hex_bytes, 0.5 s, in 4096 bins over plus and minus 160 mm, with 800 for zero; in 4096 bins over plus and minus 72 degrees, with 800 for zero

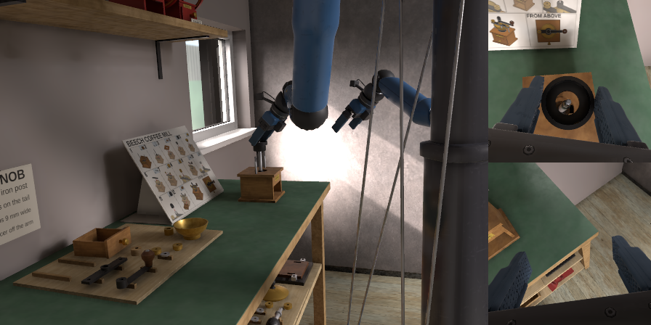R 360 178 1593, -47 71 53, 74 0 67, 94. L 40 204 1551, -56 74 37, 55 0 83, 58. Base. Camera 1219, -1 18 98, 100 6 0

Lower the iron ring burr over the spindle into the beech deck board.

8008008008008008000005AF802A918008008007C8800800800
